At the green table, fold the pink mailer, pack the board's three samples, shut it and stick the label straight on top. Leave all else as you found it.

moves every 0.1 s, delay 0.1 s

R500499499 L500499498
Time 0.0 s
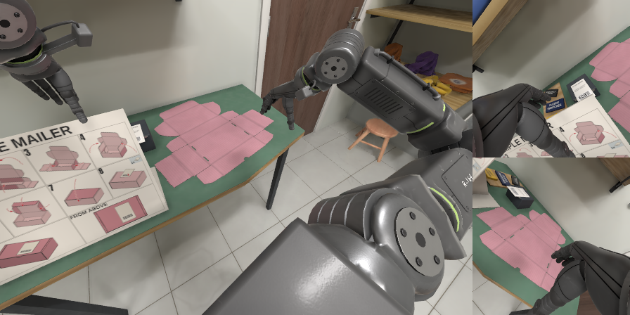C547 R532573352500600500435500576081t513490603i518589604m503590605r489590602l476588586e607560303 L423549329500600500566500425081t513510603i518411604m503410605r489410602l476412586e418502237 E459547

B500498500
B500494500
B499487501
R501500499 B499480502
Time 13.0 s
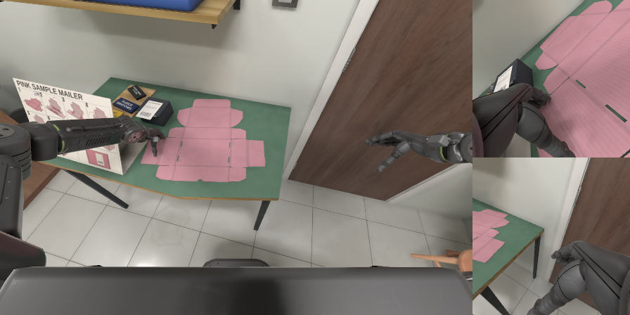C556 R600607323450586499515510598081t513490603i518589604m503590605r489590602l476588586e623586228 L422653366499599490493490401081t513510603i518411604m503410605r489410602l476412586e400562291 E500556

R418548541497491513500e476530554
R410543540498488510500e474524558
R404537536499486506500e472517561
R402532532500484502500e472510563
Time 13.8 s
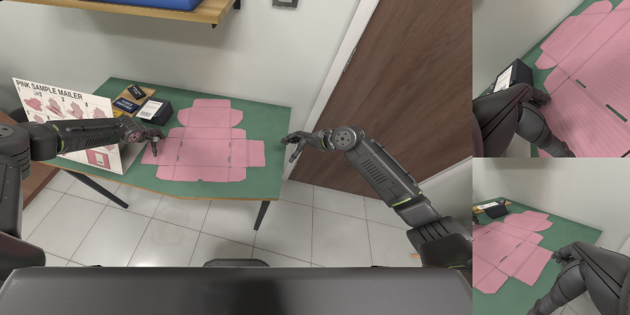C556 R546633345440577479486516598081t513490603i518589604m503590605r489590602l476588586e607598263 L422653366499599490493490401081t513510603i518411604m503410605r489410602l476412586e400562291 E500556

R440518513507482485500e473476557
R453517513508484483500e475471552
R466515513509485481500e476468547
R479513515510486480500e478466543
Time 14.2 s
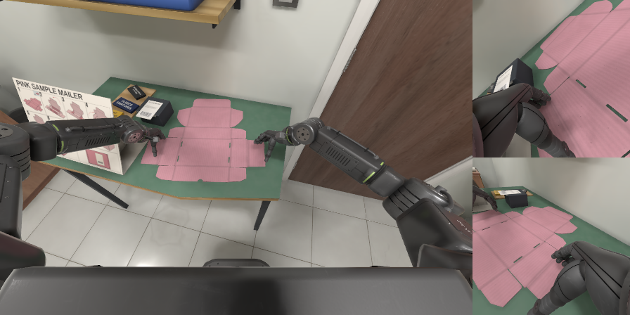C556 R526640350456586473469514594081t513490603i518589604m503590605r489590602l476588586e599592281 L422653366500599490493490401081t513510603i518411604m503410605r489410602l476412586e400562291 E500556

R490511516510487480500e480466537
R499508518510489480500e482466531
R506505519510491481500e483467527
R511502520510493483500e485468523
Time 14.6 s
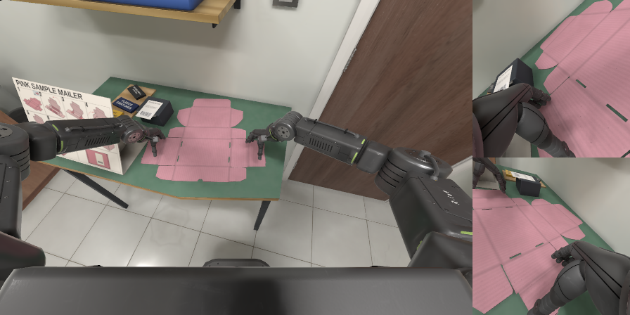C556 R521644355479595478458512590081t513490603i518589604m503590605r489590602l476588586e593581293 L422653366500599490493490401081t513510603i518411604m503410605r489410602l476412586e400561291 E500556

R514499519509494485500e488473518
R514498517508495487500e490478513
R513497514507496490500e492483510
R510497510505497492500e493486508
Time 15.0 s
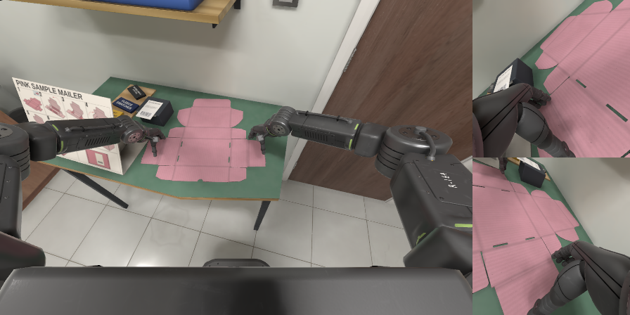C556 R525645362498599486454511588081t513490603i518589604m503590605r489590602l476588586e589572299 L422653366500599490493490401081t513510603i518411604m503410605r489410602l476412586e400561291 E500556

R507497506
hold
hold
hold
